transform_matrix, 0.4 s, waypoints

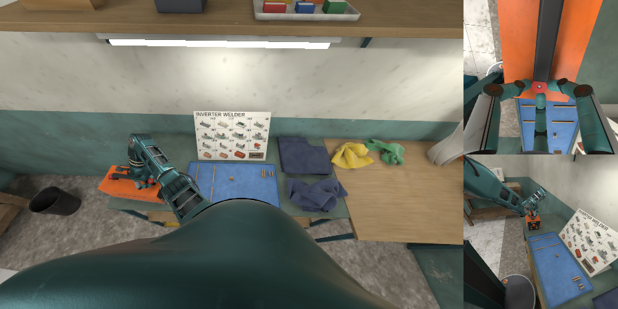R 315 443 146, 0 0 -100, 94 -34 0, 23, tips 0 -26 152, 19 11 151, -9 5 149. Base. Camera 99 13 844, 53 10 -84, 19 -98 0
matrix: 0.339 0.941 0.003 0.315 0.941 -0.339 0.000 0.443 0.001 0.002 -1.000 0.146; gripper: 0.023; thumb: 0.000 -0.026 0.152; index: 0.019 0.011 0.151; middle: -0.009 0.005 0.149
base: 0.000 0.000 0.000

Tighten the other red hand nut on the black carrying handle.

matrix: 0.463 0.886 0.001 0.313 0.886 -0.463 0.002 0.443 0.002 0.001 -1.000 0.147; gripper: 0.005; thumb: 0.000 -0.016 0.148; index: 0.006 0.004 0.146; middle: -0.001 0.001 0.145
